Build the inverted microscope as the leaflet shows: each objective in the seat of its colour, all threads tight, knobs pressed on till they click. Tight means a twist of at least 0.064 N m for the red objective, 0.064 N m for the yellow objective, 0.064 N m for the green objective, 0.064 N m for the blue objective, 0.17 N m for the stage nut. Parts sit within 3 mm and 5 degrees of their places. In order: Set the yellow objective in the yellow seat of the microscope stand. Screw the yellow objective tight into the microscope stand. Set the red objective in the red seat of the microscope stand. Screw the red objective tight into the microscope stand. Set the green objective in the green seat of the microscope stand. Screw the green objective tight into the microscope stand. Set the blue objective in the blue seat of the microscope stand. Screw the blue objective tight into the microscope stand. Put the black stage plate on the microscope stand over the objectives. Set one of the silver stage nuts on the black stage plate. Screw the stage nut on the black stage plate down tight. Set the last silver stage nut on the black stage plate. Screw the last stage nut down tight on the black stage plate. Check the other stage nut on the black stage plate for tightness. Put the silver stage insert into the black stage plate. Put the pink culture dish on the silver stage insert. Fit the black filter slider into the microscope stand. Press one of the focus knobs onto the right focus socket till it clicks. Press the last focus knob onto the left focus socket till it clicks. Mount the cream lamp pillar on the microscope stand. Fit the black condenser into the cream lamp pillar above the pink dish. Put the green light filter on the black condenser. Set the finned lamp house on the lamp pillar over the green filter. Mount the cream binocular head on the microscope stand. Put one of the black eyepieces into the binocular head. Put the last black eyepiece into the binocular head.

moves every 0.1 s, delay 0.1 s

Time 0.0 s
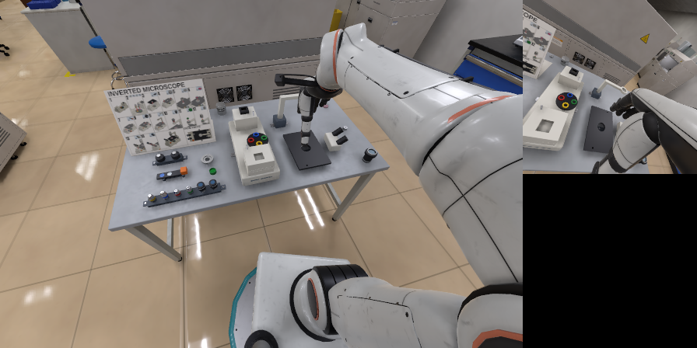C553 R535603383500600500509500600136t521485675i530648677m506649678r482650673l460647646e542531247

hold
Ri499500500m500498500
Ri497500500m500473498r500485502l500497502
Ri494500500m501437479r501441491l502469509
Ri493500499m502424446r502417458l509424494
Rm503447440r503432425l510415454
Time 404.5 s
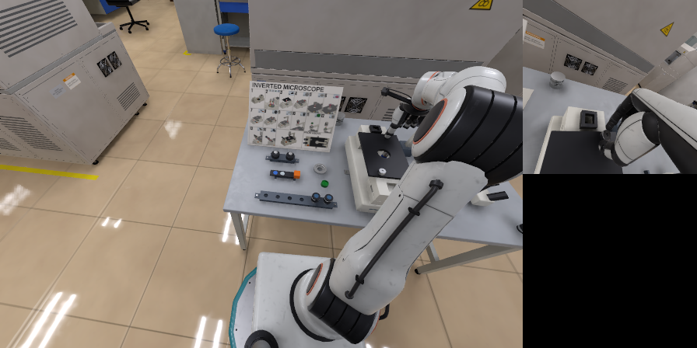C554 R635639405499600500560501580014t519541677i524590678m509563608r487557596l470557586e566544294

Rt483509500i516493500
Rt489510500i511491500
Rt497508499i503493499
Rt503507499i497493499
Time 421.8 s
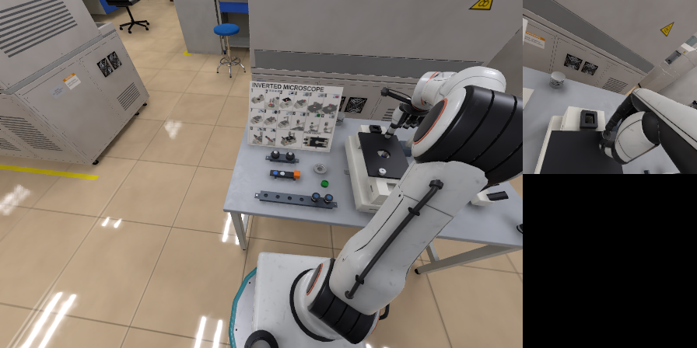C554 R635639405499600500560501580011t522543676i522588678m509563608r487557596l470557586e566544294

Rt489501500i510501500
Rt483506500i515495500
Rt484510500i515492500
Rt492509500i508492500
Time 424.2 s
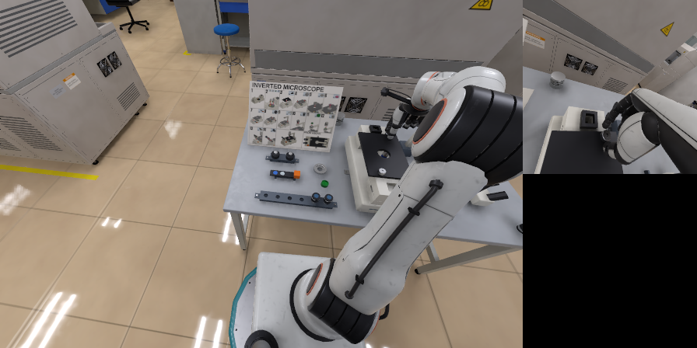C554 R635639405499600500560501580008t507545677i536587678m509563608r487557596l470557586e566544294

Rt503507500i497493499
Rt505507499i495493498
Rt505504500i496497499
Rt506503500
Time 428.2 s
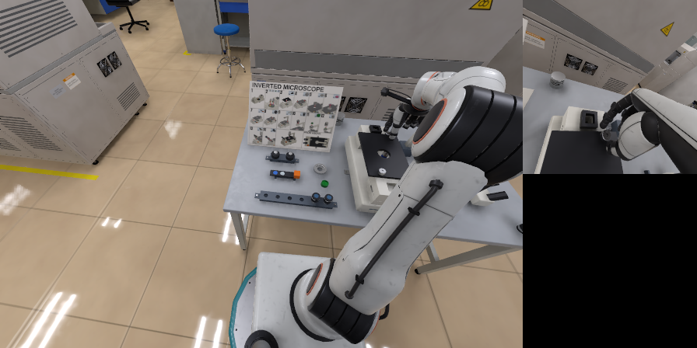C554 R635639405499600500560501580002t503549677i540583678m509563608r487557596l470557586e566544294

Rt506506499i496493498
Rt505504500i496496499
Rt506502500i496498499
Rt507502500i495498499
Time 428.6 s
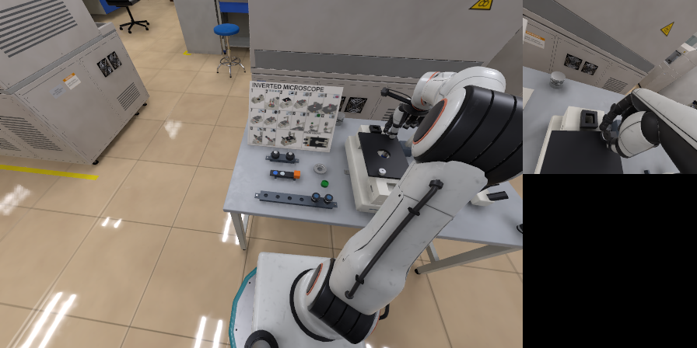C554 R635640405499600500560501580000t505553676i537579678m509563608r487557596l470557586e566544294

R500499499t509501499i494499498
Rt511501499i493499498
Rt513501499i493498498
Rt513503499i493497499
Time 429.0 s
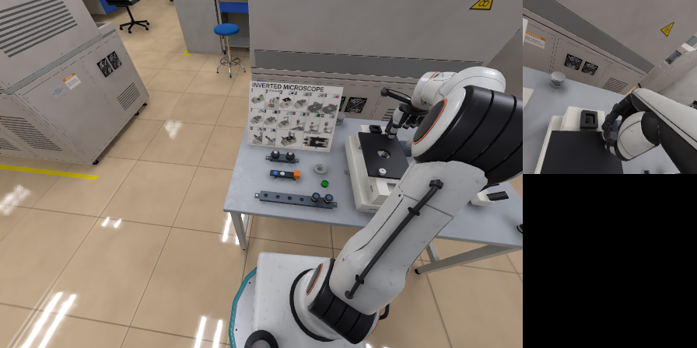C554 R636640405499600500560501580004t510548676i530584678m509563608r487557596l470557586e566544294

Rt512504499i494496499
Rt510506499
Rt505499500i498501500
Rt504496500i499504500
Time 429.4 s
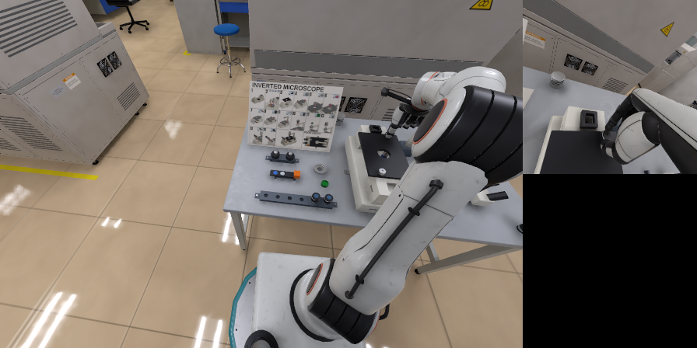C554 R635639405499600500560501580008t520545677i522586678m509563608r487557596l470557586e566544294

Rt501496500i500504500
Rt494499500i506503500
Rt486503500i512499500
Rt483508500i516493500
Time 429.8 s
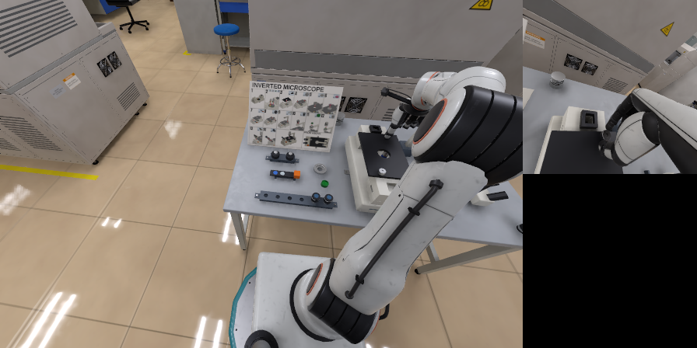C554 R635639405499600500560501580014t518541677i526590678m509563608r487557596l470557586e566544294

Rt487510499i512491499
Rt495509499i505492499
Rt502507499i498493499
Rt505506500i495493499
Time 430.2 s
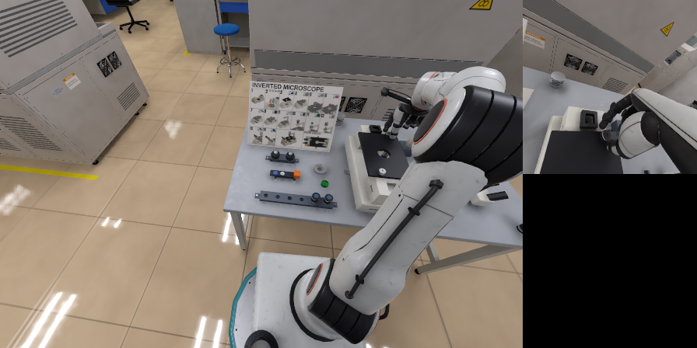C554 R635640405499600500560501580000t503552676i540580678m509563608r487557596l470557586e566544294

Rt506504500i496496499
Rt506503500i497497499
Rt507502500i496498499
Rt509501500i495499499
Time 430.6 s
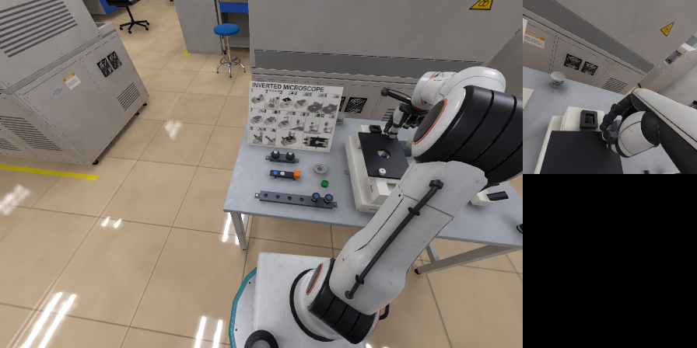C554 R635639405499600500560501580000t505552676i536579678m509563608r487557596l470557586e566544294

Rt511500499i494499498
Rt512501499i493499498
Rt512502499i492498499
Rt512504499i493497499
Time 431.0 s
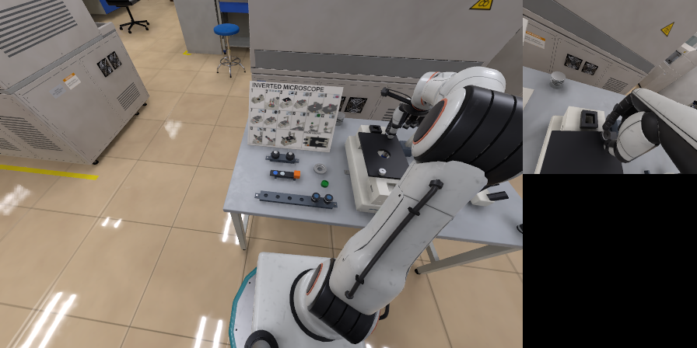C554 R636640405499600500560501580006t512547676i527585678m509563608r487557596l470557586e566544294

Rt512505499
Rt508505499
Rt504502499i499499499
Rt503497500i499504500
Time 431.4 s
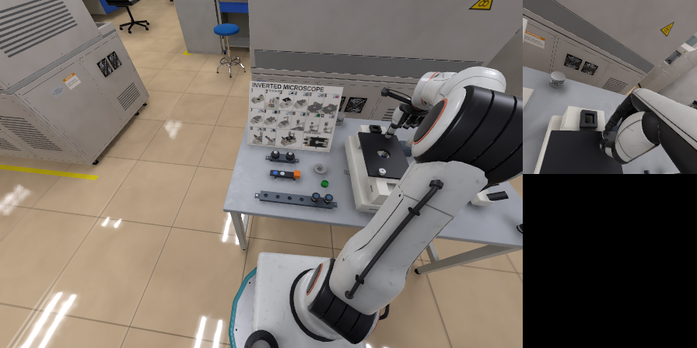C554 R635640405499600500560501580008t520545677i523586678m509563608r487557596l470557586e566544294

Rt503496500i499505500
Rt501497500
hold
Rt498500500i500501500
Ri501501500
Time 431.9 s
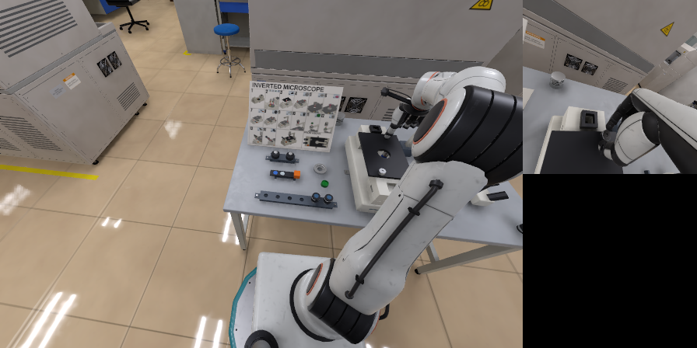C554 R635639405499600500560501580014t521541677i523591678m509563608r487557596l470557586e566544294

Rt501500500i500501500
Rt500501500i499501500m500499498r499500498l500499499
hold
R499498499t499498500i499503500l500499499
R499493499
R500486499
R500483499
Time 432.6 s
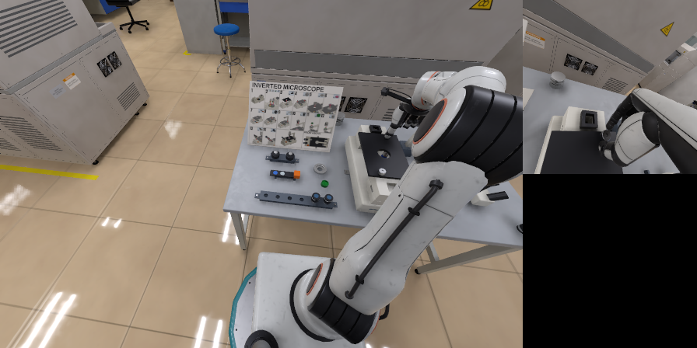C554 R635638405499600500560501580016t521539677i522593678m509562606r486557594l470556585e565544293

R500485499
R499491499
R499496499
hold
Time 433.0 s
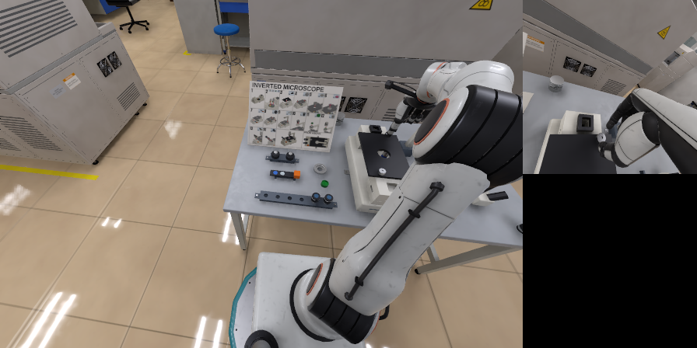C554 R635633405499600500560501580017t521539677i522593678m509562606r486557594l470556585e565543293

hold
Rt500499500i500503501
Rt500489502i501514503m499500511
Rt500470503i502532503m497515543
Rt501460501i506541500m498556566
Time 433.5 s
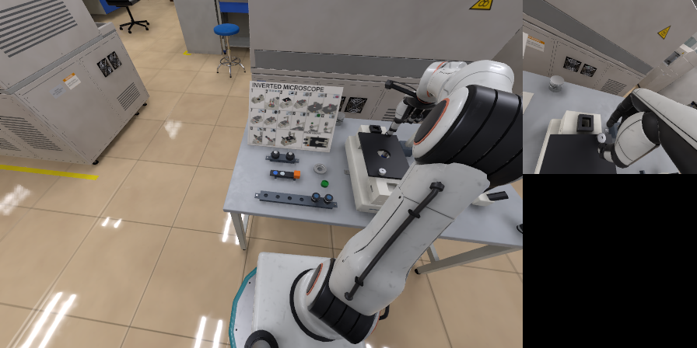C554 R635633405499600500560501580039t521526679i523610681m508563625r486557594l470556585e565543293

Rt501461496i507533497m497573553
Rt500474495i509522496m502561523
Ri506512497m504535503
Rm503517500
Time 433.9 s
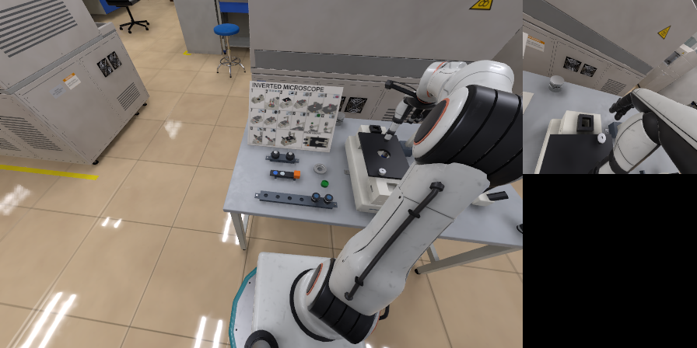C554 R635633405499600500560501580136t521486675i533648677m508641678r486557594l470556585e565543293

hold
hold
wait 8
R499497498502501498500t500508502i500497501m500497500
R499495498504501497500t500514502i500491501m500491500
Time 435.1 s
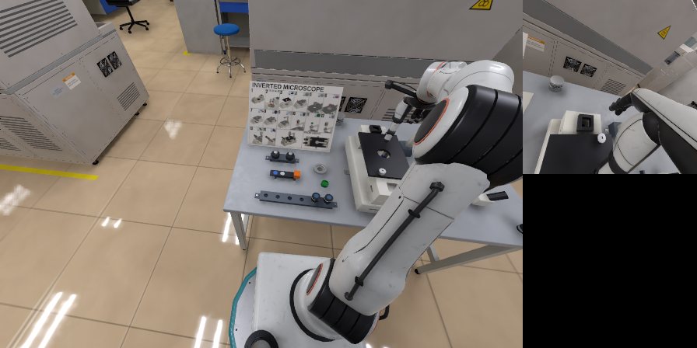C554 R635633405499600500560500580136t521485675i533648677m509649678r486557594l470556585e564543292

R499496498t500516501i500488500m500488500
R499500498502500499500t500511500i500490499m500488500
R499502499501500499500t500509499i500491499m500488500
R499501498t500511500i500488500m500488500
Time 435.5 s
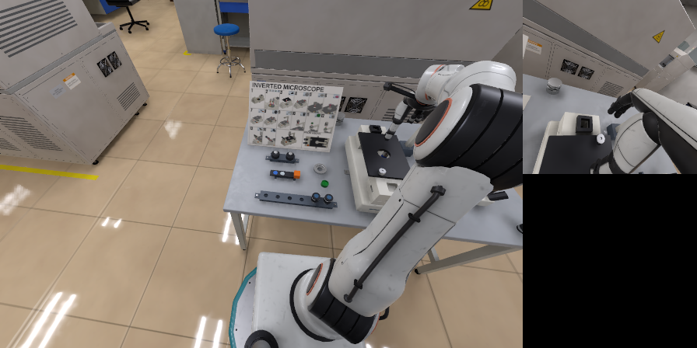C554 R635633405502600504561495579110t521503677i533633678m509635678r486557594l470556585e563542290

R500500499t500513500i500487500m500488500
Rt500512500i500487500m500488500
Rt500510500i501488500m500488500
Rt500509500i501488500m500488500
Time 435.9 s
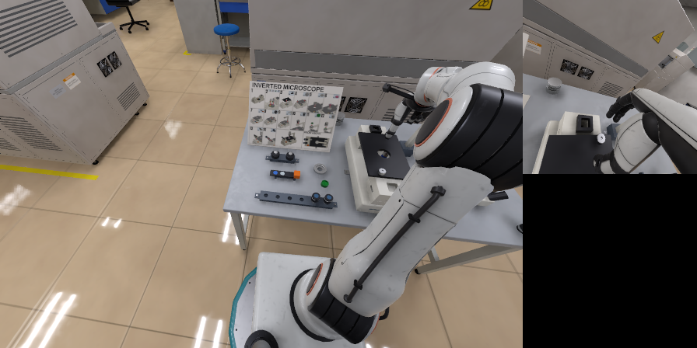C554 R635633405503600504561495579079t521518677i533617678m509619678r486557594l470556585e563542290

Rt500509500i500488500m500488500
Rt500509500i500488500m500488500
Rt500509500i500495500m500489500
Rt500508500i500496500m500495500
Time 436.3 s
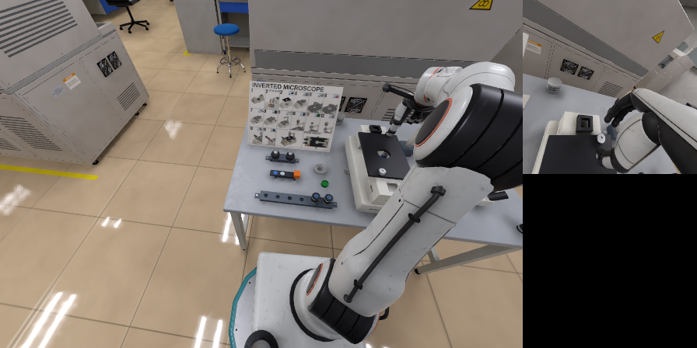C554 R635633405503600504561495579052t521529677i534601678m509603678r486557594l470556585e563542290

Rt500503500i500497500m500497500
Rt500499500i499500500
R499500499t500504499i500498500m500496499r500501498l500500499
R499506499t500503500i500499500m500499500r500500499
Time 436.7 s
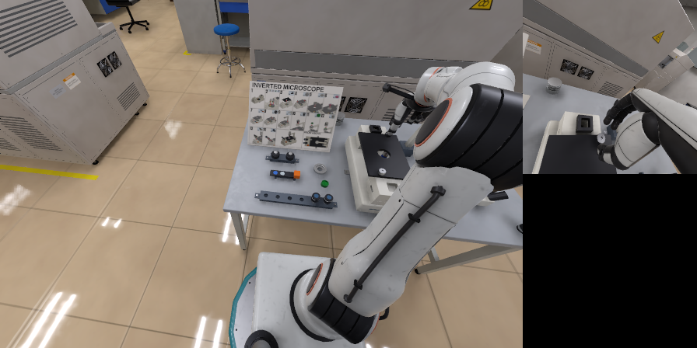C554 R635633405503600504561495579044t521533677i534599678m509599678r486557594l470556585e563542290

R500512499t501511498i500495499m500496499r500501497l501500497
R500514499t500499500i500499500m500501500r500500501l501500501
R500511500r500500501
R499506499
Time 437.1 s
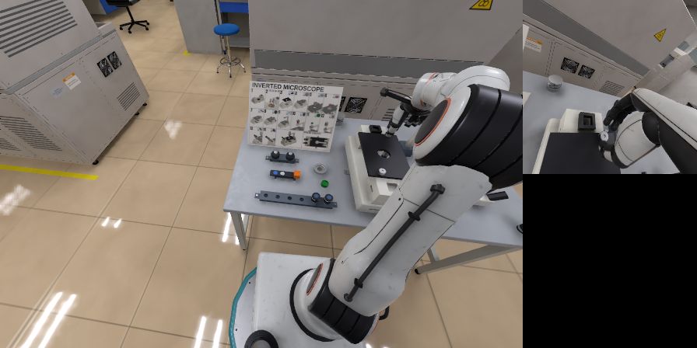C554 R635638405503600504561495579036t522539676i534596678m509596677r486557593l470556584e564543292

R499502499
Ri500501500
Rt500502500i500498500m500498500
Rt500504500i500496500m500496500
Ri500496500
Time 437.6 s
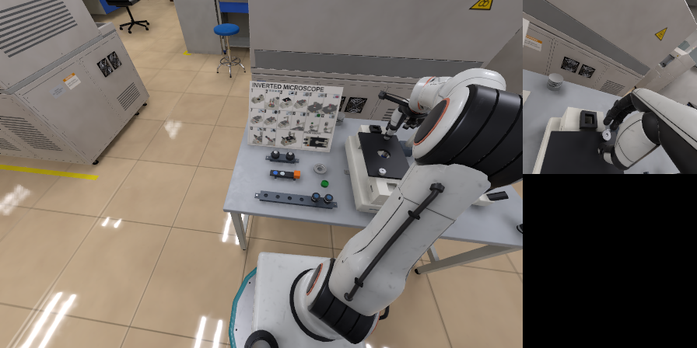C554 R635640405503600504561495579038t521536676i534596678m509596677r486557594l470556585e564543292

Rt500503500i500496500m500496500
Rt500503500i500496500m500496500
Ri500496500m500496500
Rt500503500i500496500m500496500
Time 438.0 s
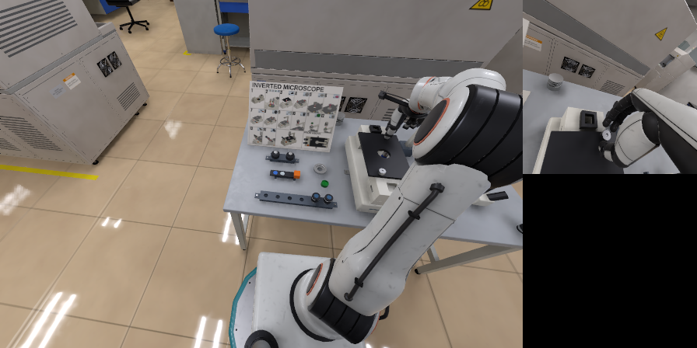C554 R635640405503600504561495579029t521541676i534591678m509591678r486557594l470556585e564543292

Rt500503500i500496500m500496500
Rt500503500i500496500m500496500
Rt500503500i500495500m500496500
Rt500499500i500495500m500496500
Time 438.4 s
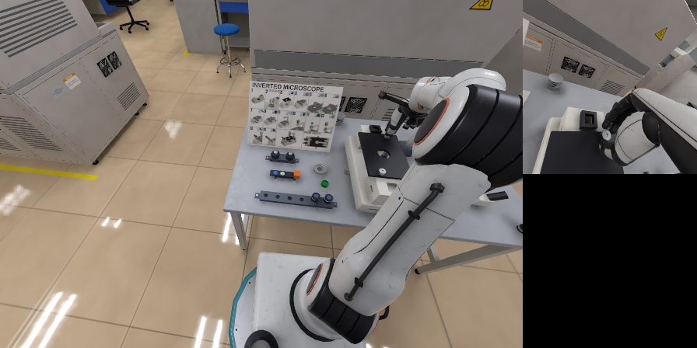C554 R635640405503600504561495579021t522543676i534586678m509586678r486557594l470556585e564543292

Ri500495500m500496500
Ri500501500m500496500
Rt500506499i499497499m500498499l500500499
Rt501520495i498491497m500493496r500501496l500500497
Rt502525493i498487496m500490495r500500496l501500496
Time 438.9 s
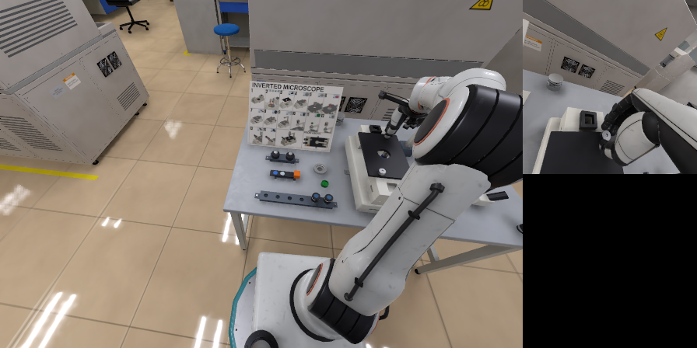C554 R635640405503600504561495579016t521545676i534582678m509582677r486557593l470556584e564543292

Rr500500496l501501496
Ri498487496m499489496r500500496l501501496
Rm499489495r500500496
Ri497487495r500501496l500501497
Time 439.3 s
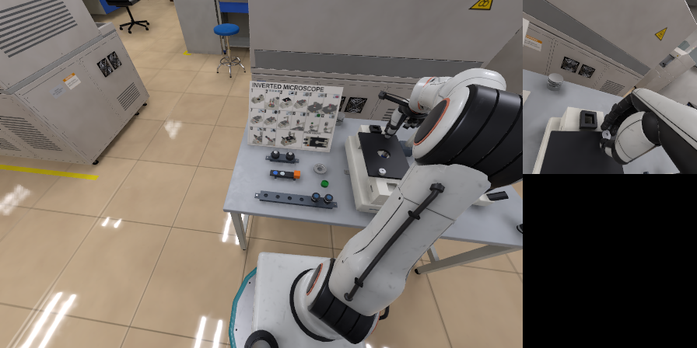C554 R635639405503600504561495579014t521546676i535581678m508581677r486557587l470557579e564543292

Rt503523492r500501496l500501497
hold
R499499499500504500500m500491496r500501496l500501497
R499499499500508500500
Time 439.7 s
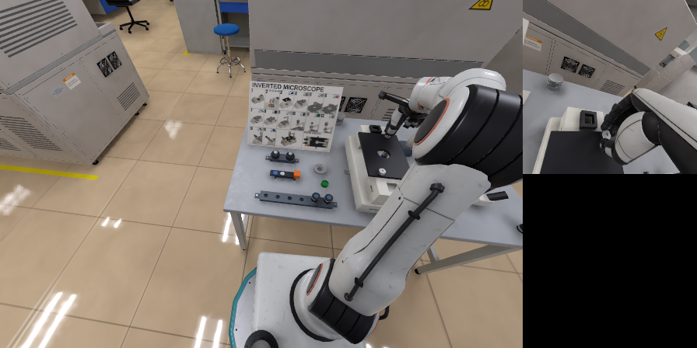C554 R635640405503600504561495579013t521546676i534581678m508581677r486558583l469558576e564543292

R499499499500509500500t503525492i497487495m500490495r499501497l500501497
R499499499499509500500t504528490i496485494m499488494r499502498
R499499500499509500500t505531489i496483494m499486494
R499499500500509500500t506532488i496482493m499485493r500502499
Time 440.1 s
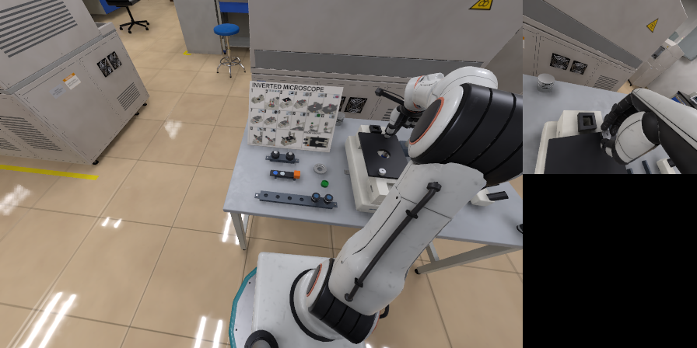C554 R635640405503600503573496569013t519547676i534581678m508581677r486560580l469559572e563543293

R499499499500510499500t507529490i497485494m500487494
R499499499500510499500t508533488i496484493m500486493
R499499499500509500500
R499499499499509500500t509533488m499485493
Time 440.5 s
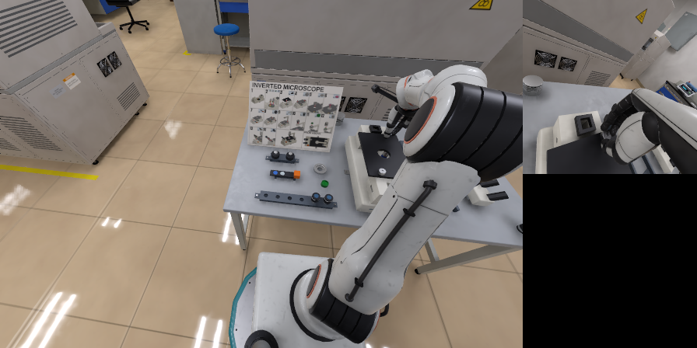C554 R635640405504600503581495558013t518547676i534580678m509582677r486561579l469559572e562543294

R499499499499509500500
R499499499500509500500
R499499499500510500500
R500499499500510500500
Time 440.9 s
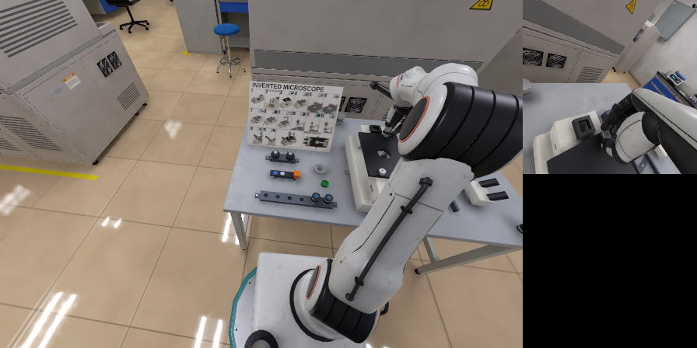C554 R635639405504600502589496546013t518547676i534581678m509582678r486561579l469559572e561544297

R500499499499509500500t510532488i496483493
R499499499499509500500
R499499499500510500500
R499499499500510499500
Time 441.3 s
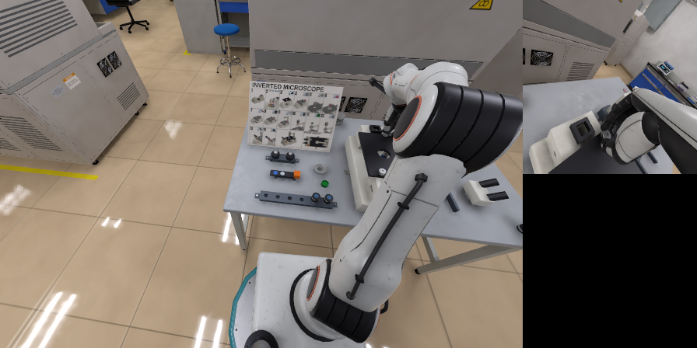C554 R635639405504600502594496533013t519547676i535580678m509582678r486561579l469559572e561546299

R499499499500507499500t511532488i495483493m499484492
R500499499500504500500
R500499499500504500500
R500499499500504500500t512533487
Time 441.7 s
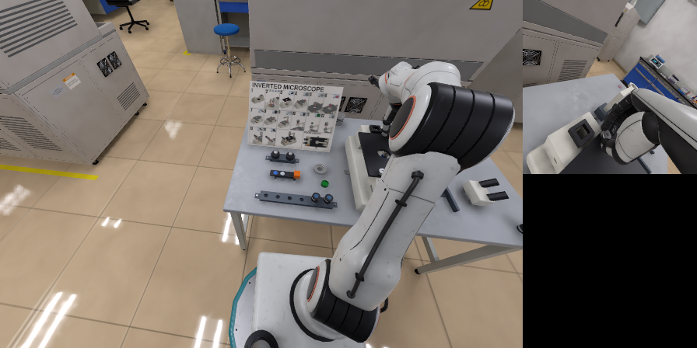C554 R635639405505600501597495526013t519547676i534580678m509582678r486561579l469559572e561547301

R499499499500503500500
R499499498499503500500
R500499498499504500500t505531488
R500499498500504500500
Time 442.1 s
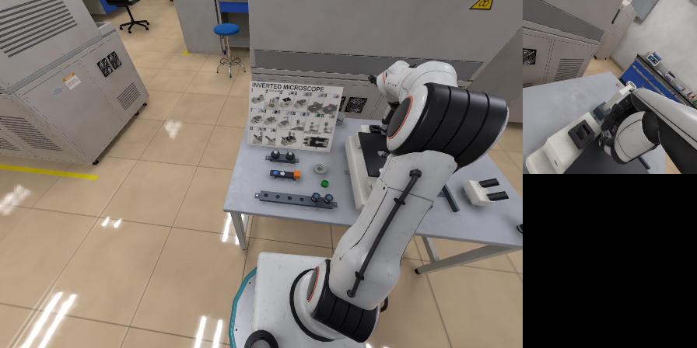C554 R635639405505600501598495522012t525548676i534580678m509582678r486561579l469559572e561547302

R500499498500504500500
R500499498500504500500
R500499498500504500500
R500499498500504500500t503531488
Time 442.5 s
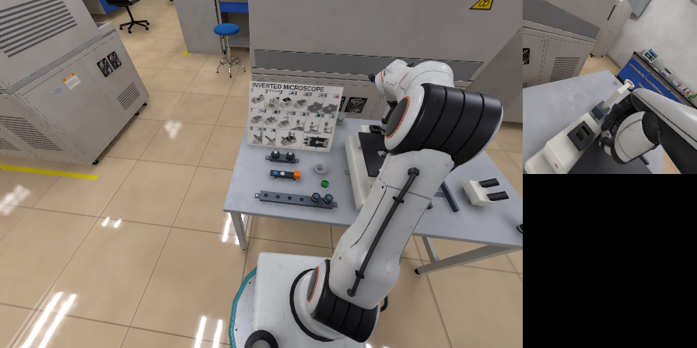C554 R635639405505600501598495517012t525548676i534580678m509582678r486561579l469559572e561548303

R500499498500504501500
R500499497500504501500
R500499497500504500500
R500499497500504500500
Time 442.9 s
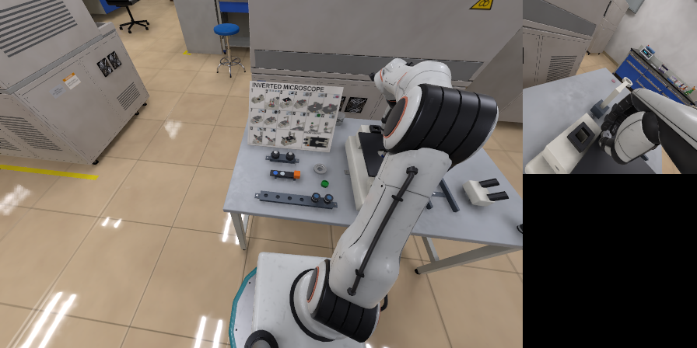C554 R635639405505600501599495512012t523548676i534580678m509583678r486561579l469559572e561549304

R500499499500499500500
hold
hold
hold
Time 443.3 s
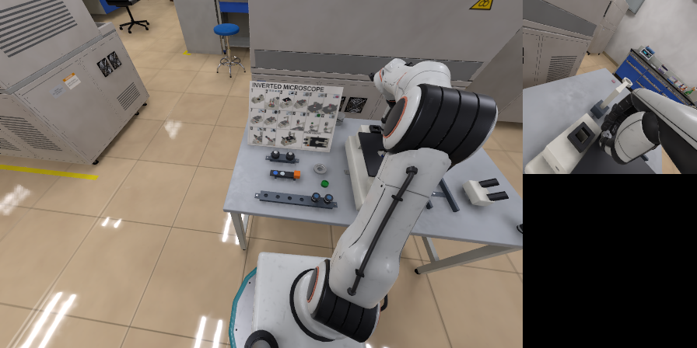C554 R635639405505600501599495514012t523548676i534580678m509583678r486561579l469559572e561549304

hold
Rt502519494i498490496m499489495
Rt500503499i500498499m500498499
Rt500499500i500501500m500501500
Rt500499500i499502500m500501500
Rt500499500i499502500m500502500
Rt500498500i500502500m500502500
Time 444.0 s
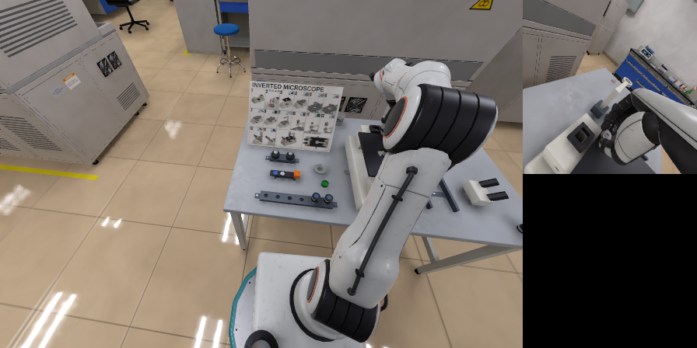C554 R635639405505600501599495513017t523545676i534582678m508585678r486561579l469559572e561549304

Rt500493500i500510500m500509500r500498503l501498503
Rt499492500i500512500r500499505l500498505
Rt499496500i500508500r500496507l501496506
Rt499500500i500502500m501501500r500498508l501498507
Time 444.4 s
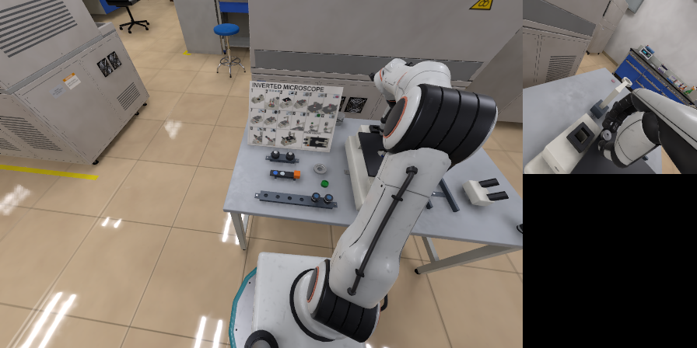C554 R635639405505600501599495513034t522538676i534594678m508593678r486559583l469557576e561549304

Rr500499506l501500505
Rr500501505l500501504
Rr500500503l501500503
Rr500500503
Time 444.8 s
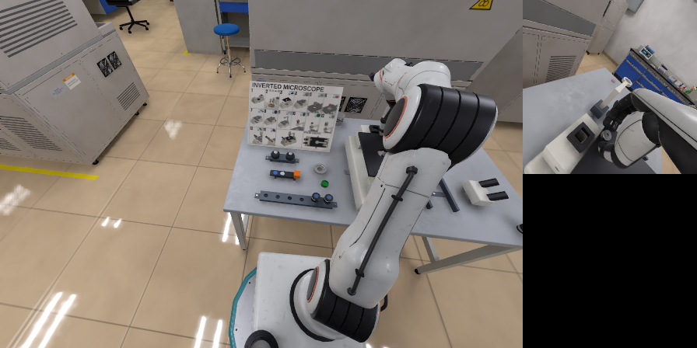C554 R635639405505600501599495513034t522539676i534594678m509593678r486558591l469556583e561549304

hold
R499496499l500500501
R499488499
R498480497
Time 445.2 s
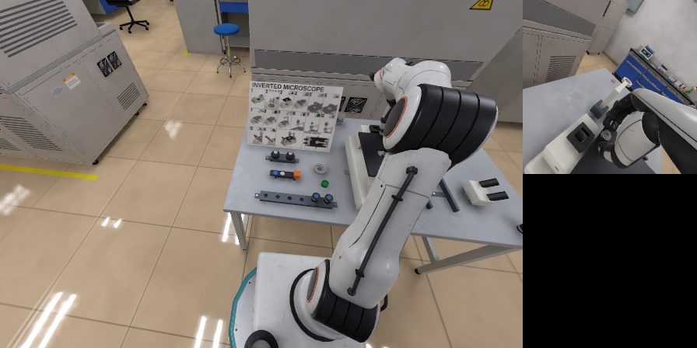C554 R635637405505600501599495513034t522539676i534594678m509593678r486558594l470555585e561548304

R496475493500501500500
R491474485500503500500t499497500i500504500m500504499
R484477471500507500500m500504499
R478481458500511500500m500503500
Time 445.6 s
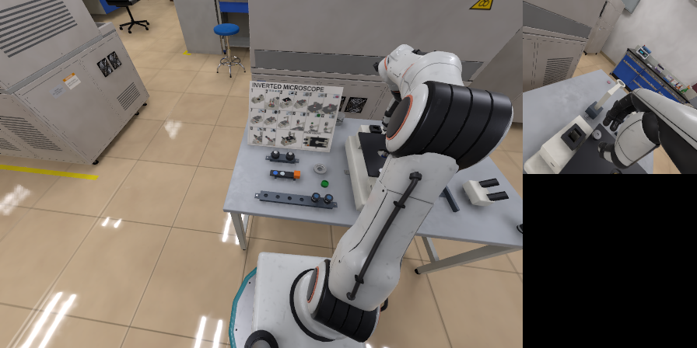C554 R632628401505600501599495510037t521537676i534596678m509596677r486558594l470555585e559546300

R474486449500516501500
R472492445499519501500
R471497444498520501500
R472502445498519501500
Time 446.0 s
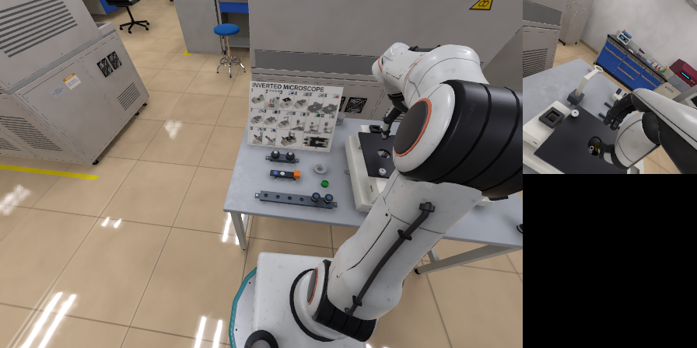C554 R620623376505600501598495482040t521536676i534598678m509597678r486558594l470555585e550536282

R474508446498517501500
R478513454497514501500
R485516467497509501500
R491516480498504501500
